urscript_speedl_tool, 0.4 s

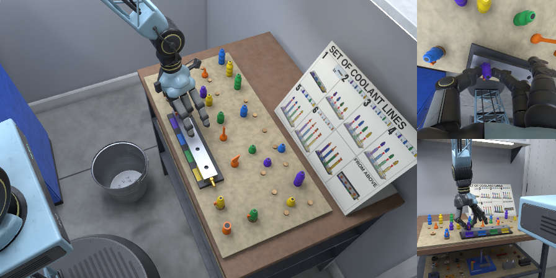R -90 879 701, 8 99 -11, 62 -13 -77, 15, tips 0 -20 174, 30 95 177, 0 18 177, -30 95 176. Base. Camera 957, 0 83 56, 100 0 0

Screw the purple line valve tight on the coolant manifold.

speedl(in_tool([-0.002, -0.001, 0.001, 0.00, 0.00, 0.00]), a=5)
rq_move(231)
set_thumb([0.000, -0.065, 0.030])
set_index([0.000, 0.000, 0.000])
set_middle([0.000, 0.100, 0.056])
set_ring([0.000, 0.000, 0.000])
set_base([0.000, 0.000, 0.000])
